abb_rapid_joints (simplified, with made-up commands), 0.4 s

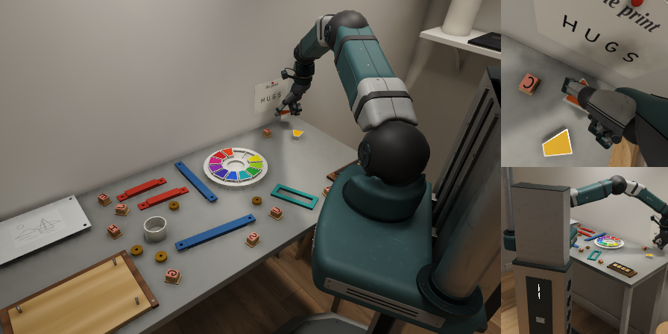R joints 61 64 58 58 -11, 360 -528 51, -39 46 -80, 52 -61 -60, 0, tips 79 77 81, 23 42 61, 5 40 64. Torso joints 642. Base. Camera 105 580 672, 29 -75 -60, -92 -38 3
MoveAbsJ [61.2,63.8,57.9,58.1,-11.4], v10, fine, tool0;
g_MoveTo 0.0;
Set_thumb [78.7,76.5,81.3];
Set_index [22.5,42.0,60.9];
Set_middle [5.4,40.5,64.0];
Set_torso [641.9];
Set_base [0.0,0.0,0.0];

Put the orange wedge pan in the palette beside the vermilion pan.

MoveAbsJ [54.1,52.9,79.4,47.5,29.5], v300, fine, tool0;
Set_thumb [75.9,78.2,81.7];
Set_index [22.4,42.1,60.9];
Set_middle [5.4,40.5,64.1];
Set_base [0.2,0.0,0.0];
